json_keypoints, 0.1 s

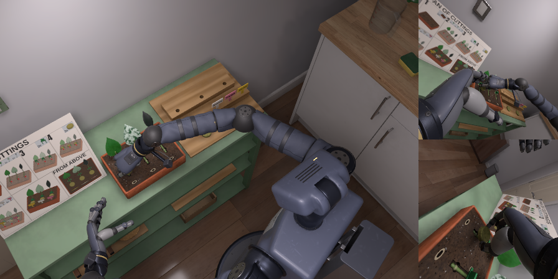R 666 141 94, 39 -2 -92, 8 100 1, 23, tips 15 20 124, 15 71 125, 6 45 63, -10 42 56, -22 42 51. L 516 303 254, 1 -98 -19, -100 -2 6, 96, tips 15 12 123, 21 -106 124, 4 -106 125, -13 -107 122, -28 -104 102. Base. Camera 56 451 1480, 29 -38 -88, -78 -63 2
{"right": {"points": [619.3, 143.7, 204.9, 663.9, 119.3, 94.1, 667.4, 162.3, 94.4], "thumb": [15.3, 19.8, 124.2], "index": [15.4, 71.4, 125.3], "middle": [6.1, 44.6, 63.0], "ring": [-10.4, 42.0, 56.3], "little": [-22.0, 42.1, 51.2]}, "left": {"points": [515.0, 420.7, 276.7, 458.2, 301.6, 257.5, 574.0, 304.0, 251.1], "thumb": [15.0, 12.0, 123.1], "index": [21.1, -105.7, 124.2], "middle": [4.0, -106.2, 125.3], "ring": [-12.6, -106.9, 121.5], "little": [-28.1, -104.4, 102.2]}, "base": [0.0, 0.0, 0.000]}

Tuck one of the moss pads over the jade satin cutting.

{"right": {"points": [619.8, 143.0, 197.7, 665.0, 126.1, 86.9, 667.3, 154.0, 87.2], "thumb": [16.2, 31.6, 122.2], "index": [16.5, 60.2, 122.9], "middle": [6.1, 44.7, 63.0], "ring": [-10.6, 42.2, 56.0], "little": [-21.6, 42.2, 51.3]}, "left": {"points": [514.9, 420.6, 276.8, 458.1, 301.5, 257.6, 573.9, 303.9, 251.2]}}
